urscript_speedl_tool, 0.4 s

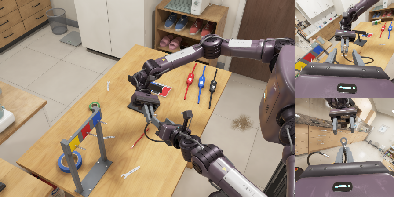R 12 819 741, 21 13 -97, -85 -46 -25, 9. L 50 772 691, -42 33 84, 86 45 24, 50. Base. Camera 1170, 0 69 72, 100 0 0

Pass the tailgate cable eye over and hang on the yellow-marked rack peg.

speedl(in_tool([0.000, 0.000, 0.000, 0.00, 0.00, 0.00]), a=5) # right
rq_move(255) # right
speedl(in_tool([-0.002, 0.003, 0.031, 0.00, 0.00, 0.00]), a=5) # left
rq_move(171) # left
set_base([0.000, 0.000, 0.000])
